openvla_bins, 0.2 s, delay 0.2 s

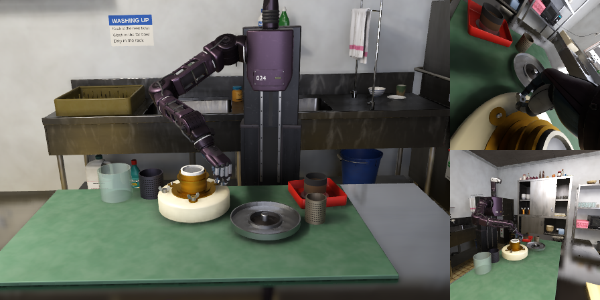R -10 97 1282, 2 95 32, 80 18 -58, 5, tips 13 27 104, 13 52 105, 6 37 57, -8 35 51, -18 34 46. Base. Camera 601, -2 -95 -32

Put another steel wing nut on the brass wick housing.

121 124 141 128 128 128 0 128 128 128 128 128 128 128 128 128 128 128 128 128 128 128 128 128 128
